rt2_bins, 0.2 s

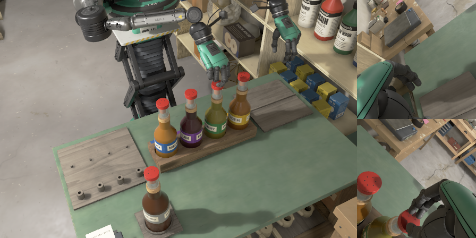R 580 39 291, 1 0 -100, 98 19 1, 13, tips 15 33 124, 24 61 125, 6 61 125, -10 40 66, -21 39 59. L 518 342 258, 0 -1 -100, -100 -7 0, 53, tips 15 -13 124, 24 -80 126, 7 -81 125, -10 -40 66, -22 -40 59. Base. Camera 1367 -437 1043, -65 27 -71, 41 91 -3

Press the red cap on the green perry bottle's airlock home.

0 128 128 129 128 128 128 255 129 137 125 127 123 126 128 124 126 128 128 126 129 128 126 128 128 128 128 128 128 115 128 128 128 128 128 128 128 128 128 128 128 128 128 128 128 128 128 128
